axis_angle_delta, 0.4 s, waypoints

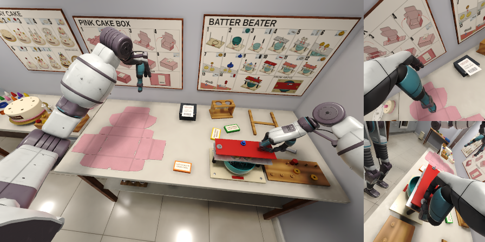R 507 -356 172, 0 0 -100, -1 100 0, 8, tips 24 36 134, 27 74 136, 9 55 81. L 743 286 348, 0 0 -100, -100 0 0, 119, tips 21 13 152, 30 -130 154, 6 -130 154. Base. Camera 107 10 748, 68 8 -73, 12 -99 0

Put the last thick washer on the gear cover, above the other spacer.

right position: 0.0 0.0 -0.4; rotation: 0.36 0.93 0.12 0.2; gripper: 0.9; thumb: 0.0 -0.1 0.0; index: 0.0 0.1 0.0; middle: 0.0 0.0 0.1
left position: 0.0 0.0 0.0
base: 0.0 0.0 0.0
